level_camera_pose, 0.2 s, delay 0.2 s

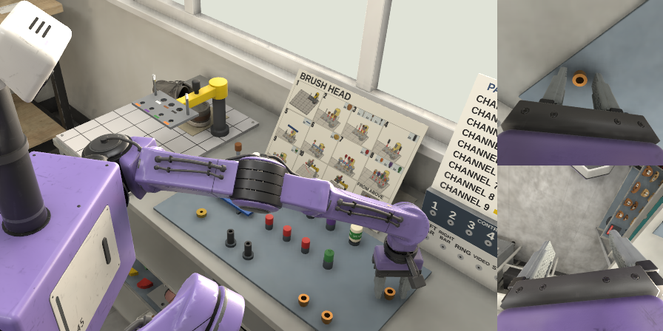R -46 667 340, 0 100 0, 21 0 98, 94. L 320 969 798, 1 100 0, -100 1 1, 44. Base. Camera 1001, 0 61 79, 100 0 0
R489667335500600500521500598094 L580742449501600500400501501044 B500500500

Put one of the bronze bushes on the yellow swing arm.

L580742449501600500400501501000
